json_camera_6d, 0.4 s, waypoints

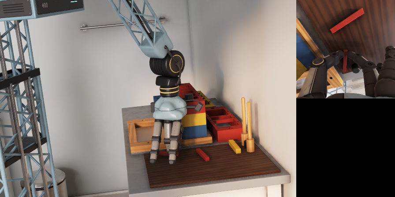R 84 159 1449, 9 97 23, -34 25 -90, 9, tips 0 -18 175, 30 118 162, 0 14 178, -30 115 165. Base. Camera 537, -9 -97 -24
{"arm": {"position": [0.084, 0.159, 1.449], "rotation": [0.934, -0.004, -0.357, -0.344, 0.250, -0.905], "gripper": 0.009, "thumb": [0.000, -0.018, 0.175], "index": [0.030, 0.118, 0.162], "middle": [0.000, 0.014, 0.178], "ring": [-0.030, 0.115, 0.165]}, "base": [0.000, 0.000, 0.000]}

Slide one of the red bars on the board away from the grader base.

{"arm": {"position": [0.096, 0.163, 1.431], "rotation": [0.863, 0.041, -0.503, -0.496, 0.248, -0.832], "gripper": 0.005, "thumb": [0.000, -0.017, 0.176], "index": [0.030, 0.118, 0.162], "middle": [0.000, 0.012, 0.178], "ring": [-0.030, 0.121, 0.160]}, "base": [0.000, 0.000, 0.000]}
